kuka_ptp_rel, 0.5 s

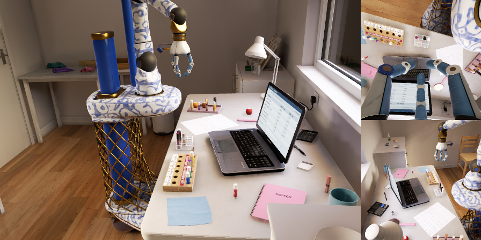R joints 38 -8 -5 123 -1 65 -117, 272 -207 377, 0 -1 -100, 28 96 -1, 29, tips 0 -23 146, 19 11 146, -19 11 146. Torso joints 574. Base. Camera 468 -1568 695, -14 92 -37, 99 13 -5

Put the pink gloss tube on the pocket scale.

PTP_REL {A1 0.12, A2 -0.21, A3 -0.20, A4 0.13, A5 0.04, A6 0.02, A7 -0.32}
GRIP(29.1)
SET_base({forward 85.2, left 29.9, turn_left 0.12})
